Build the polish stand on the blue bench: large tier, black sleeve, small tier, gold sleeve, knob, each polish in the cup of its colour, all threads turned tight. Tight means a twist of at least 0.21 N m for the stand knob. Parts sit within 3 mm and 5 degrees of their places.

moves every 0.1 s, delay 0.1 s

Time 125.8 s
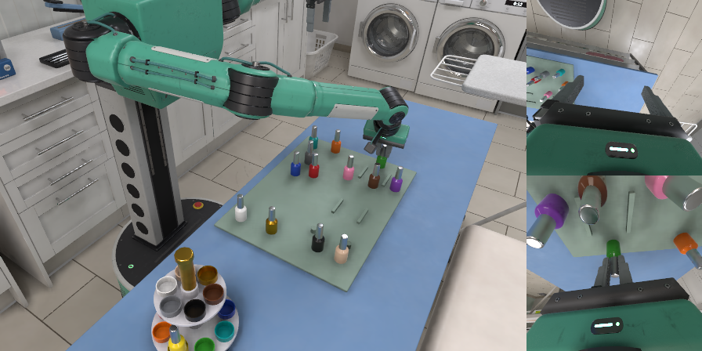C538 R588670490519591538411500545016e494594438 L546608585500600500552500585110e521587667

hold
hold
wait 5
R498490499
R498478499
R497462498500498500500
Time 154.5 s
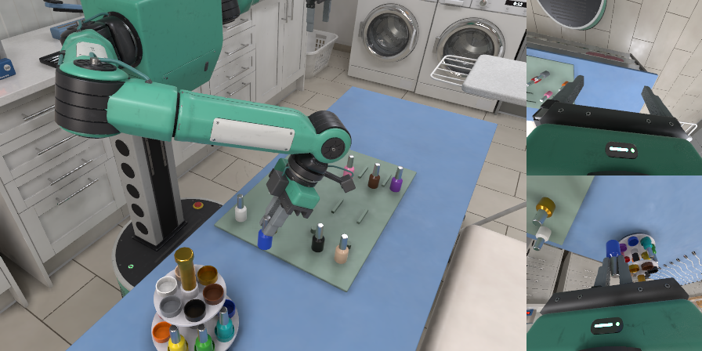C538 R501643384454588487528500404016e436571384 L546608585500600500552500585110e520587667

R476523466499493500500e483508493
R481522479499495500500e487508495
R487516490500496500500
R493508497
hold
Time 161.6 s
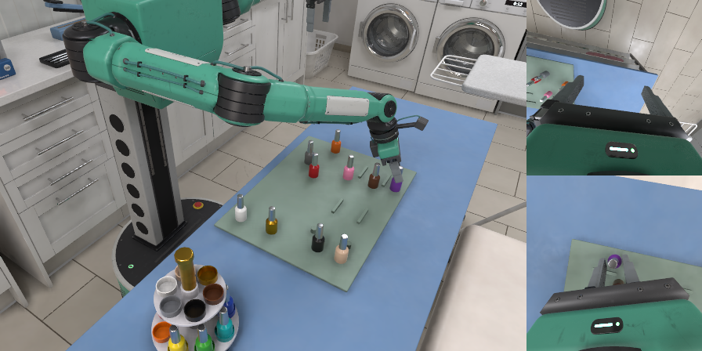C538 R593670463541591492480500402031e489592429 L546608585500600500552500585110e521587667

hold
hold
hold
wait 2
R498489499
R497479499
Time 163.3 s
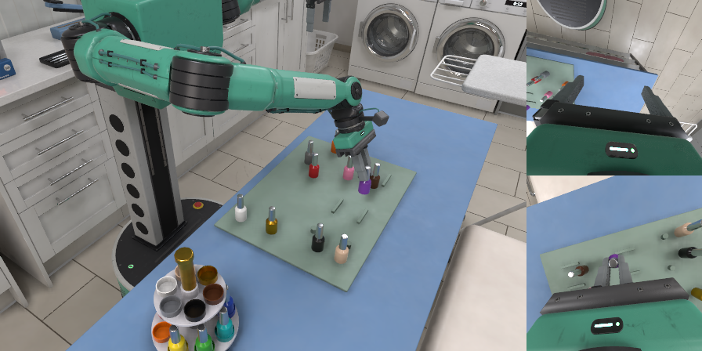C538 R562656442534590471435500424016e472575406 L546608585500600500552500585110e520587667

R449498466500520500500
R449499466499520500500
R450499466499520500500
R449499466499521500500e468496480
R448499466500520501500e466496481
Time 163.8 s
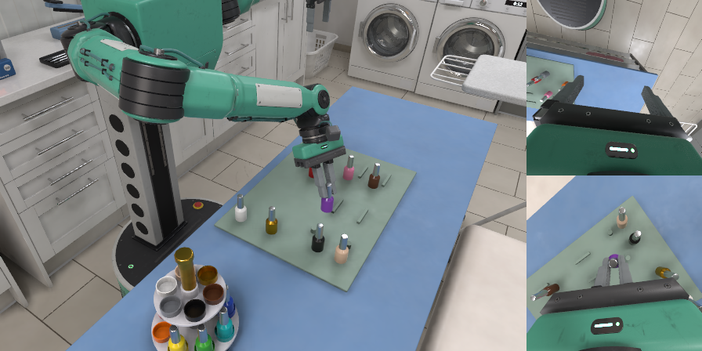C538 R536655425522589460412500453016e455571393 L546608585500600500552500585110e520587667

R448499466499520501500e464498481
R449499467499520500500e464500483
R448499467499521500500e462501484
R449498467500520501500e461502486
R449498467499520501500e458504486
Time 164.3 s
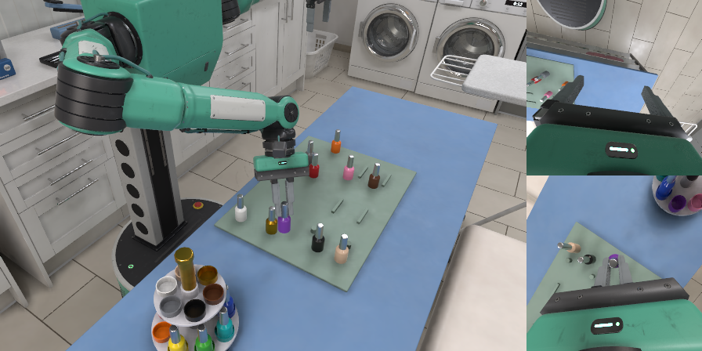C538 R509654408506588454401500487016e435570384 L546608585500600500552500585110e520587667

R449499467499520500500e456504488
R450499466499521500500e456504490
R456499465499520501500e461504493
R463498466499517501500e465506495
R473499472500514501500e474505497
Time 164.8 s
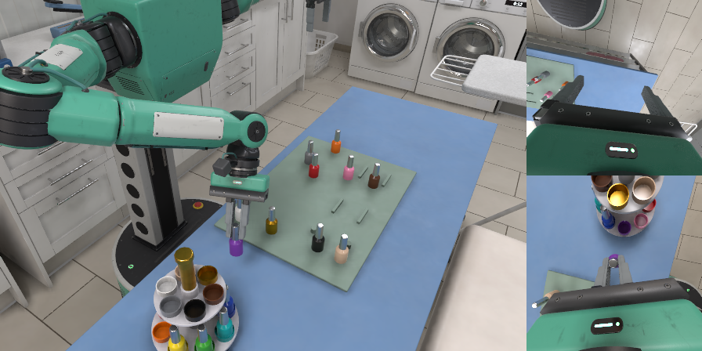C538 R484654390489588453403500523016e412572378 L546608585500600500552500585110e520587667

R484499480500509500500e485501499
R493499490e495500500
R498499497499501500500
hold
R499499500
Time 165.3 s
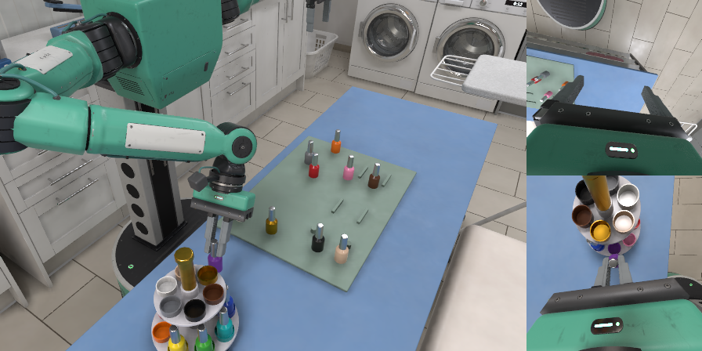C538 R477654381482588455407500537016e404573377 L546608584500600500552500585110e520587667

R498500499
R498504496498500501500
R497509492495500502500
R495514488492500503500
R493517486491500503500e508512499
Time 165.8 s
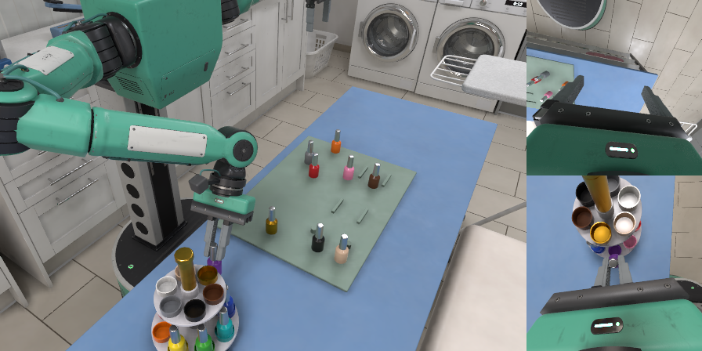C538 R476656379480586452407499537016e405574377 L546608585500600500552500585110e520587667

R494516489e501515498
R496514493501500499500e494514498
R497510495506500497500
R498506496508500497500
R498504497508500497500
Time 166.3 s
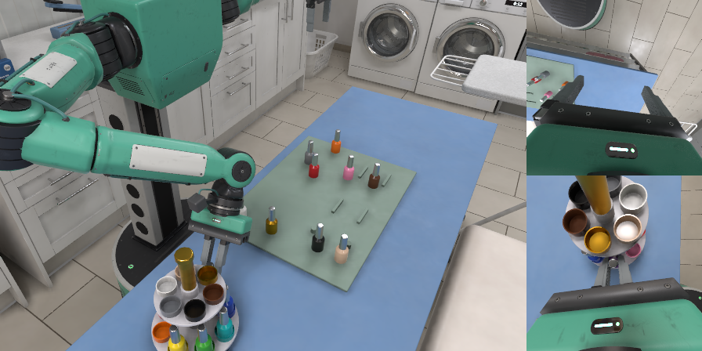C538 R474664374479583449407500537016e404579376 L546608584500600500552500585110e520587667

R498503498508500497500
R498503498507500497500
R499503498505500497500
hold
hold
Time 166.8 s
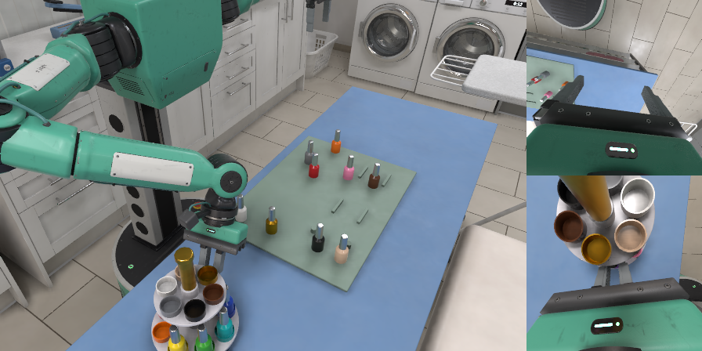C538 R473666373484590460407500537016e398581376 L546608585500600500552500585110e520587667

hold
hold
R499500500500500500511
hold
hold
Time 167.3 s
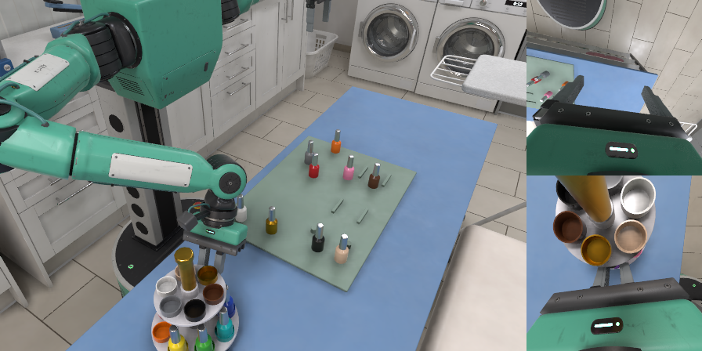C538 R473666373484590461407500537027e398581376 L546608585500600500552500585110e520587667

hold
R499498502
R502493507
R505486514500500500504
R510477525500499500500
R514471534500497500500
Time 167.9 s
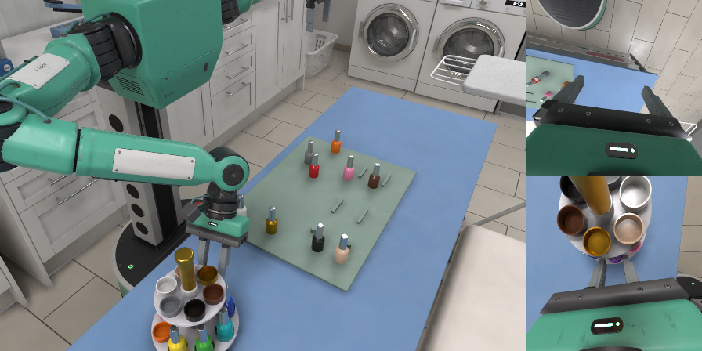C538 R475663377484590461407500537031e399580376 L546608584500600500552500585110e520587667

R521475540500494500500e528487502
R528482544500492500500e540486504
R534490545500491500500e547488506
R537496544500491500500
R538499543500491500500
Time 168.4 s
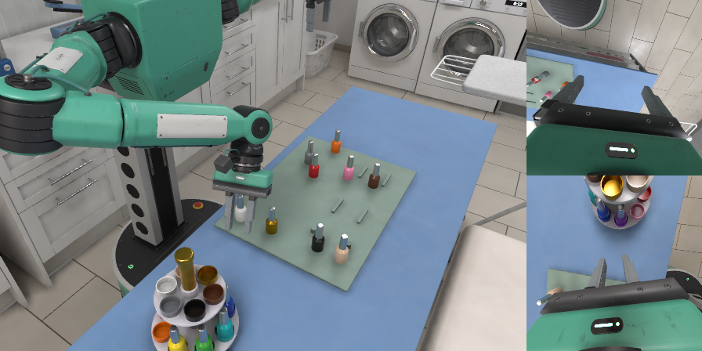C538 R489653398489590459403500525031e415574378 L546608585500600500552500585110e520587667

R538500543501491500500
R538500543501491500500e551498517
R537500542500491500500e551498521
R537500542500491500500e549499523
R537501542500491499500e546501525
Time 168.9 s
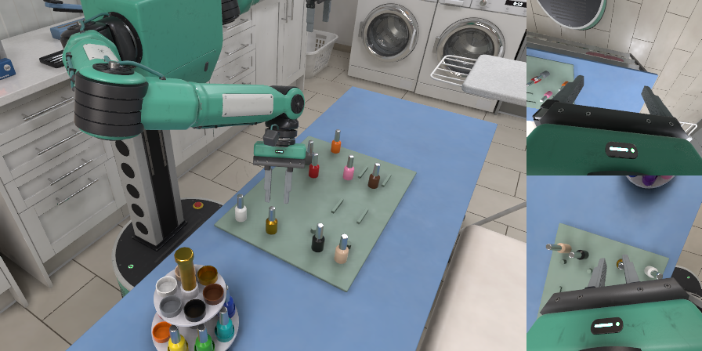C538 R510653420495590457400499509031e442573386 L546608585500600500552500585110e520587667

R538500542500491499500
R538501542501491500500
R538500542501491500500
R538500543500491499500
R538500543500491499500
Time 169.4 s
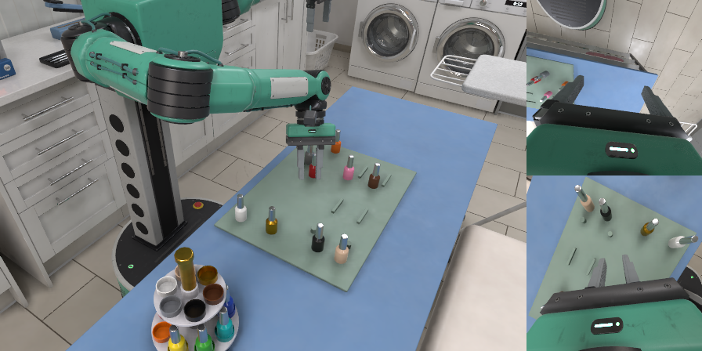C538 R531654443502591458400499493031e466575401 L546608585500600500552500585110e520587667

R538500542500491499500e535505537
R537500541500491499500e532502539
R538500542500491499500
R536500540500491499500
R533500537500492499500
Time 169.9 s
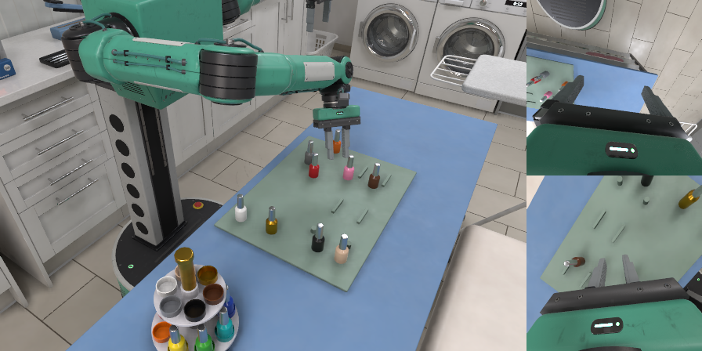C538 R552655465509590458403499477031e484577421 L546608585500600500552500585110e521587667

R524500528501494499500
R516499518501496499500
R508499508
hold
hold
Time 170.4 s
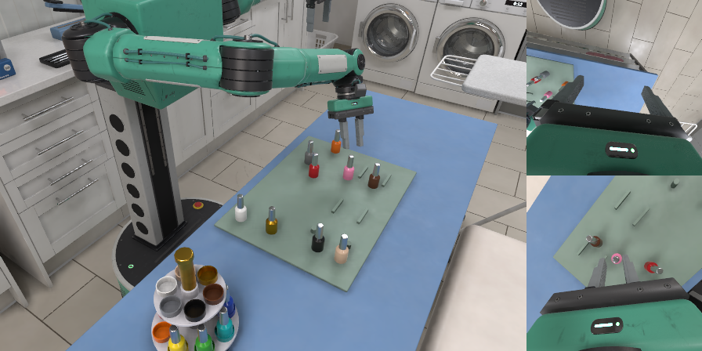C538 R562655476513591460405500470031e492579434 L546608585500600500552500585110e521587667

hold
R498507499
R498516499
R498525499
R499528500
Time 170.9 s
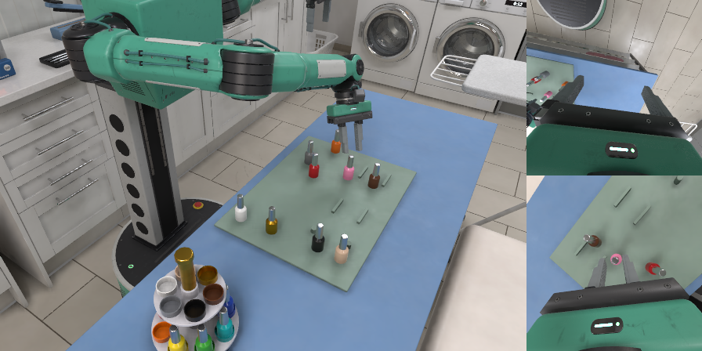C538 R562660476513591460405500469031e492581434 L546608585500600500552500585110e521587667

R499525500
R499519500
R499509500500499500500
hold
hold
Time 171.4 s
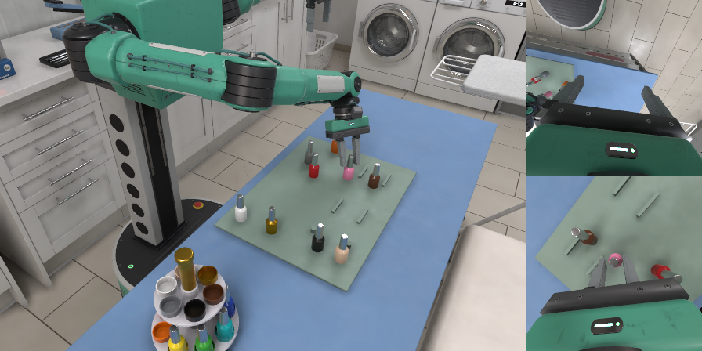C538 R562670476513591460405500469031e493588435 L546608585500600500552500585110e521587667

R498498499500501500470
hold
R499499499
hold
hold
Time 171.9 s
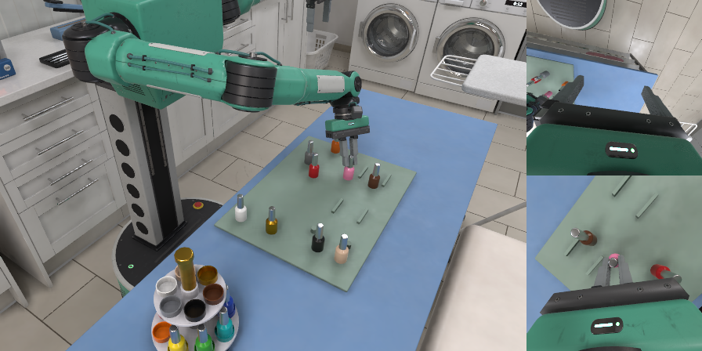C538 R562670476512591460405499469016e493588435 L546608585500600500552500585110e521587667

hold
R499490500
R498479500
R497464499500499499500
R494454496499499500500
R486452488499499500500
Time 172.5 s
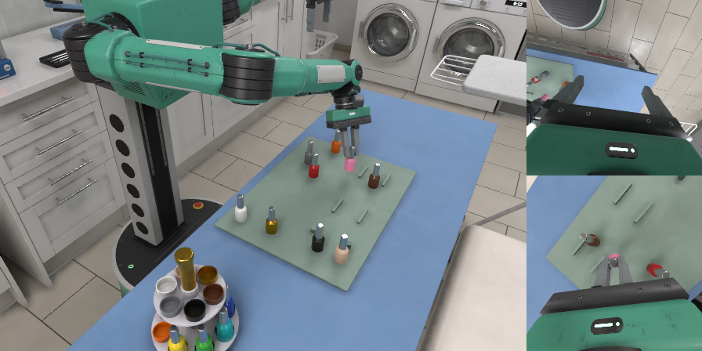C538 R561659476514590460405500469016e492584434 L546608585500600500552500585110e521587667

R476457479499499500500
R466472469e476476465
R460486463499499500500
R458496460
R457500460
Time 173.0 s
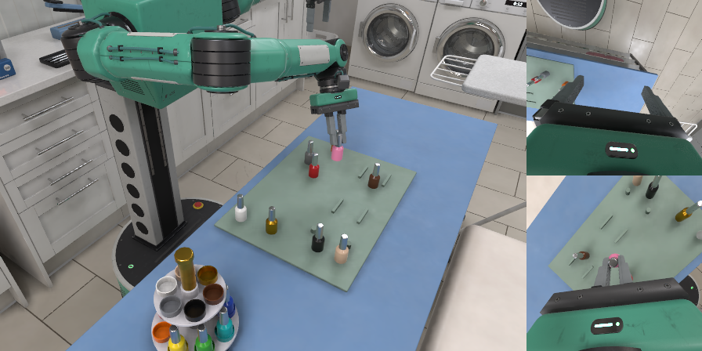C538 R547644462515590459406500467016e481570419 L546608585500600500552500585110e521587667

R457501461499500500500
R456502461499499500500
R457502461e459496466
R457501460e456496468
R458501461499499500500e454497470
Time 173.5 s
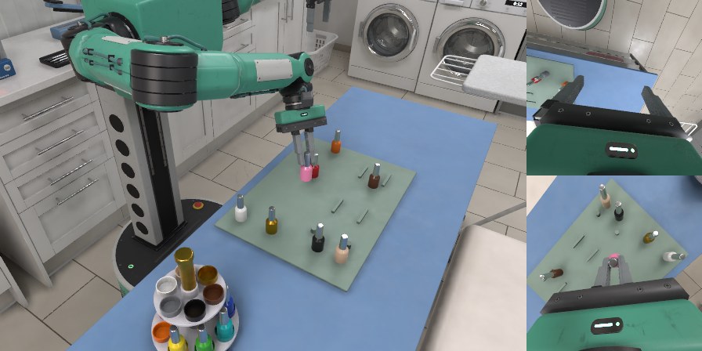C538 R525645442516589458406500465016e461568398 L546608585500600500552500585110e520587667

R457501461e451500472
R457501460e447502473
R457500461499500500500e445504476
R457501462499499500500e441504479
R457501462e440506484
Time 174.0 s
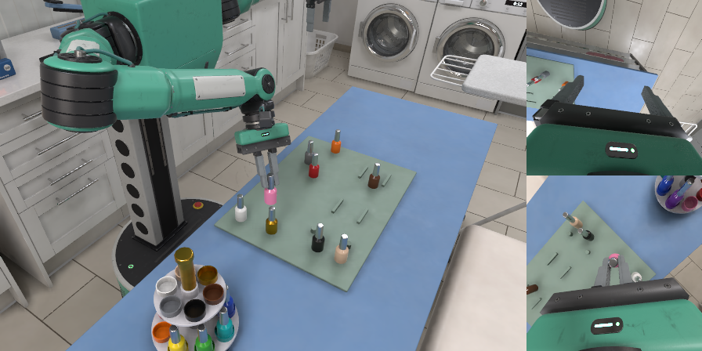C538 R502645421517589457407500464016e433568383 L546608585500600500552500585110e520587667

R458500461499499500500e436508487
R458500461e434511491
R457501461e431514495
R457501461499500500500e430516500
R457501461499499500500e429519506
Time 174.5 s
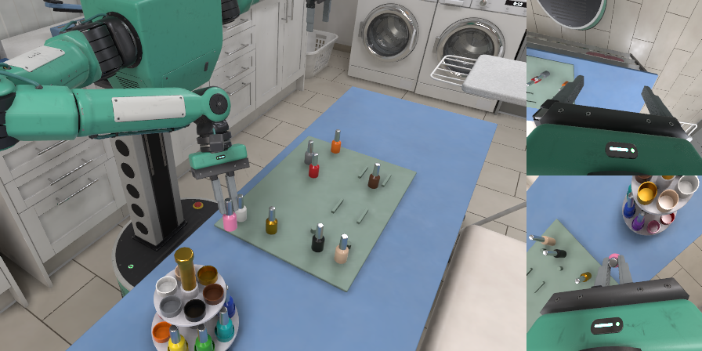C538 R481646401518589457407500463016e398573377 L546608585500600500552500585110e520587667

R457501461499499500500e431523512
R459505463e437524515
R464511468499499500500
R476514478
R487515489
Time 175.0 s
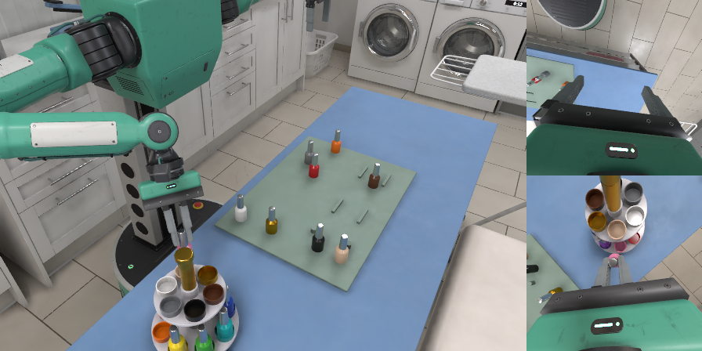C538 R460650382519588456408500461016e363584383 L546608584500600500552500585110e520587667

R496508496499500500500
hold
R499499501
hold
hold
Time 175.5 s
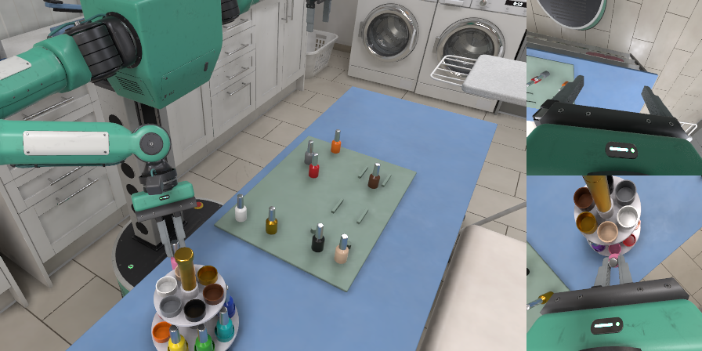C538 R459653381519588456408500460016e359587385 L546608584500600500552500585110e521587667

hold
hold
R500499501
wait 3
R501504497498500499500
R503510493495500497500
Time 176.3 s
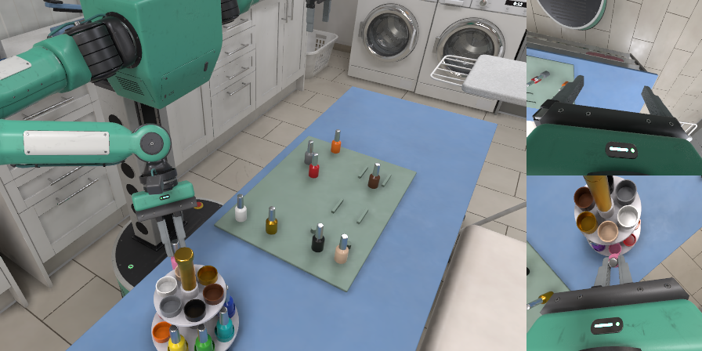C538 R459653381519588456408500461016e359587385 L546608584500600500552500585110e521587667

R504515489492500496500
R505518487491500496500
R504517489496500498500
R502514494501500500500
R501509496505500502500
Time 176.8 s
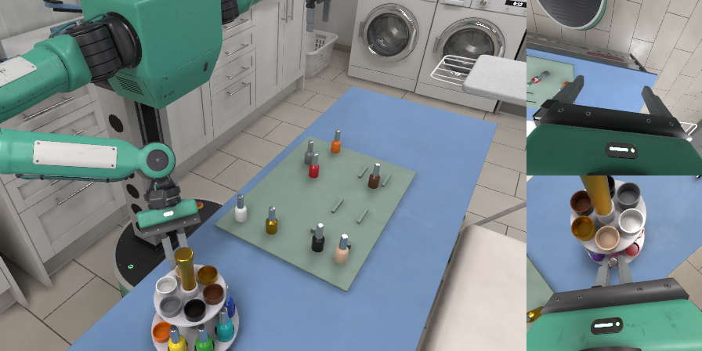C538 R461661375523582447408500460016e363587384 L546608584500600500552500585110e521587667

R501505497508500503500
R501503497509500504500
R501503498508500504500
R500503499506500503500
R500503499505500502500
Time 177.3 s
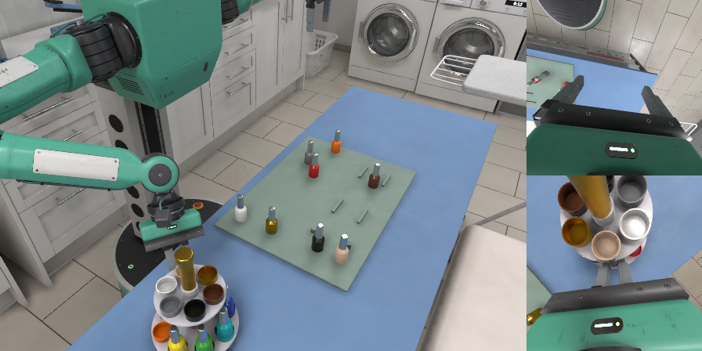C538 R462665373518589458408500461016e365586383 L546608584500600500552500585110e520587667

hold
hold
hold
R499500500500500500511
hold
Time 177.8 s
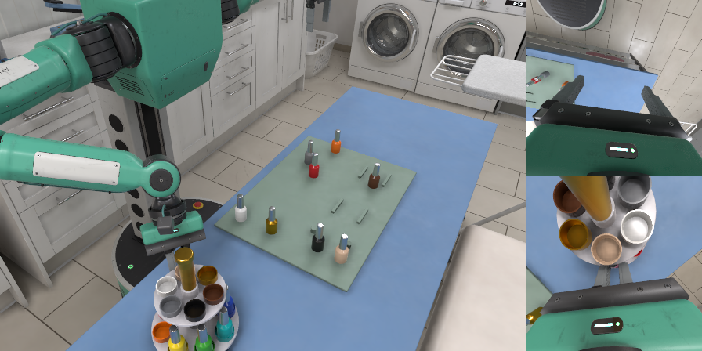C538 R462666373516591461408500461016e366586383 L546608584500600500552500585110e520587667

hold
hold
R498495504
R495490510
R492484520500499500504
R488481532500498500500
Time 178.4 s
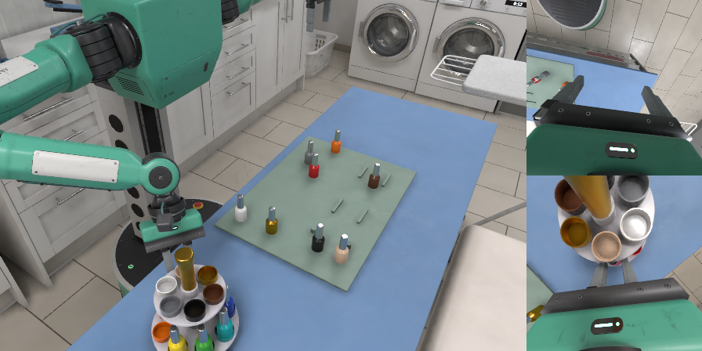C538 R461664375516591462408500461027e364586383 L546608584500600500552500585110e520587667

R494484541500495500500
R508491548500492500500
R523497549500491500500
R532498546500491500500
R536498544500491500500
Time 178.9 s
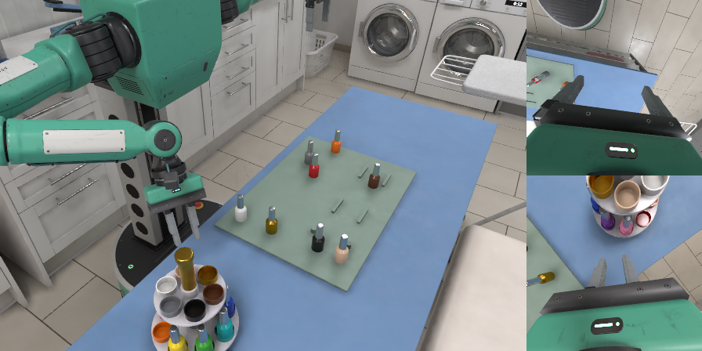C538 R463658396520591463413500451031e369585381 L546608585500600500552500585110e521587667

R537498545500491500500
R538497545500491500500e571488493
R537497543501491500500e568489499
R538497542501491500500e567491504
R537498542500491500500e564495507
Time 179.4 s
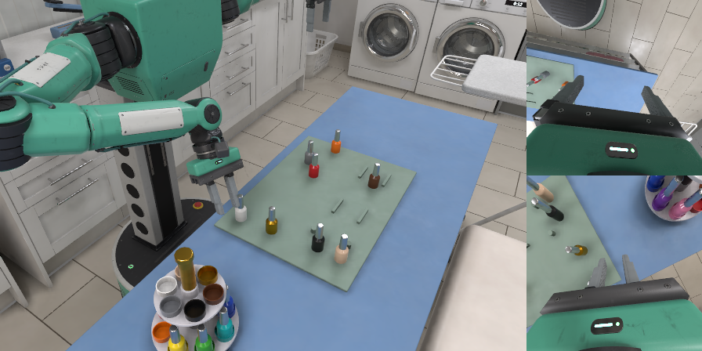C538 R483657419526591467422499438031e404579376 L546608584500600500552500585110e520587667

R537497542500491499500e562498512
R537497543500491499500e561496516
R537497544500491499500e559497519
R536498543500491500500e554499521
R537498542501491500500e550500524
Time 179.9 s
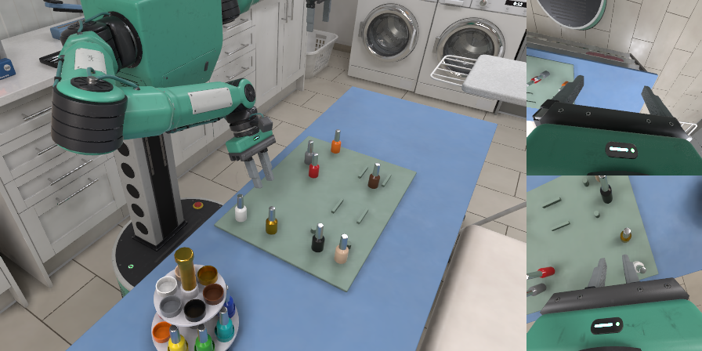C538 R504656441531591471433499426031e437577383 L546608585500600500552500585110e520586667

R537497542501491500500e547500526
R536497542500492499500e545501528
R536497543500491499500e544501532
R535497541500491499500e539501532
R534497539500492500500e535503531
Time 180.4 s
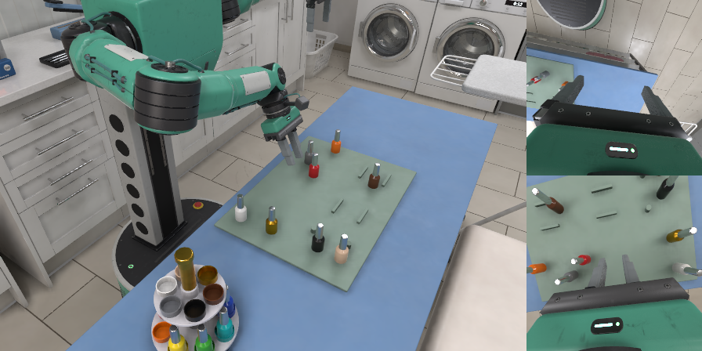C538 R524655463535591476445499416031e463577398 L546608585500600500552500585110e520587667

R528498533501493500500e527503526
R519498523501495499500
R510498513500497499500
R503499504
hold
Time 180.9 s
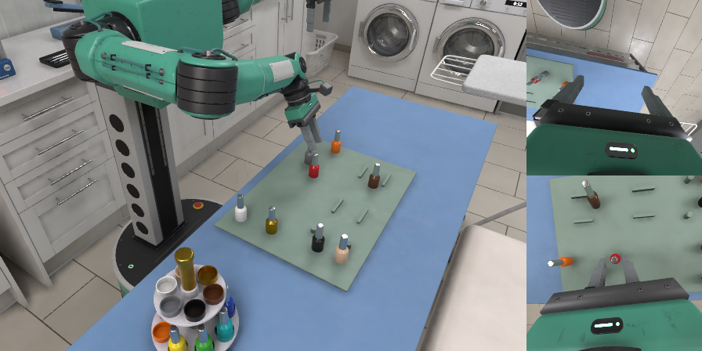C538 R537655478537591480454499411031e476578410 L546608585500600500552500585110e521587667

hold
R499499500
hold
R499500500
R498507499
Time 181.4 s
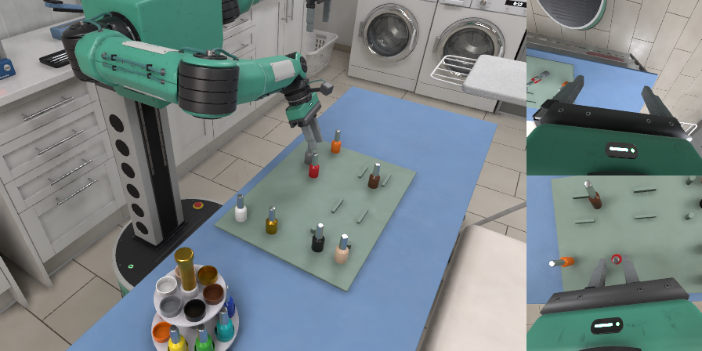C538 R538655479537591480454499411031e476578410 L546608585500600500552500585110e520587667

R498516499
R499525500
R499528500
R499525500
R498518499
